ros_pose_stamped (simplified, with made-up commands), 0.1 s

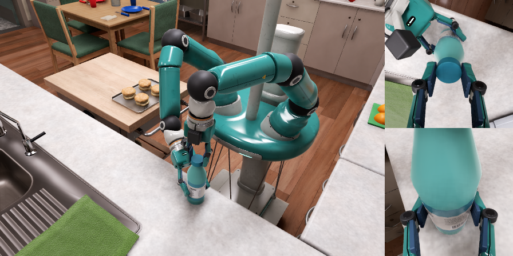R 581 74 47, 42 81 -42, 89 -46 -1, 56. L 580 71 174, 0 -1 -100, -27 96 -1, 36. Camera 1056 390 731, -64 -46 -62, -60 80 3
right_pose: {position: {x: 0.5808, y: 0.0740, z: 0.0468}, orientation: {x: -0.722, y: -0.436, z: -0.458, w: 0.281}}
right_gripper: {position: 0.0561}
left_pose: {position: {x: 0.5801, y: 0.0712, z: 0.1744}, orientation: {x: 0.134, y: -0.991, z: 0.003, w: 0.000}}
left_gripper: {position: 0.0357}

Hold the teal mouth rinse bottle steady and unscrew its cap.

right_pose: {position: {x: 0.5811, y: 0.0743, z: 0.0462}, orientation: {x: -0.723, y: -0.437, z: -0.457, w: 0.279}}
right_gripper: {position: 0.0470}
left_pose: {position: {x: 0.5799, y: 0.0710, z: 0.1749}, orientation: {x: 0.354, y: -0.935, z: -0.001, w: 0.000}}
left_gripper: {position: 0.0266}
